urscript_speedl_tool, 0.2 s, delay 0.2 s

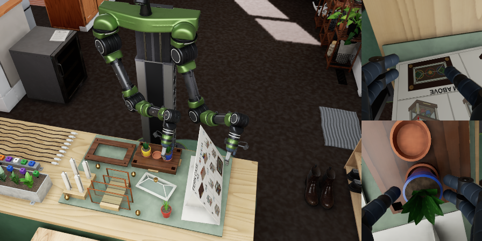R -59 1389 1189, 1 100 1, 38 -1 93, 59, tips 0 -39 145, 12 38 146, -12 38 147. L 283 1353 1127, 1 100 1, -44 1 -90, 63, tips 0 41 145, 12 -39 147, -12 -40 147. Base. Camera 2301, 1 69 72, 100 -1 0

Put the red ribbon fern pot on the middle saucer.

speedl(in_tool([0.005, 0.003, -0.064, 0.00, 0.00, 0.00]), a=5) # right
rq_move(134) # right
set_thumb([0.000, 0.000, 0.000]) # right
set_index([0.000, 0.000, 0.000]) # right
set_middle([0.000, 0.000, 0.000]) # right
speedl(in_tool([-0.055, 0.051, -0.090, -0.11, 0.16, 0.00]), a=5) # left
rq_move(127) # left
set_thumb([0.000, 0.000, 0.000]) # left
set_index([0.000, 0.000, 0.000]) # left
set_middle([0.000, 0.000, 0.000]) # left
set_base([0.000, 0.000, 0.00])
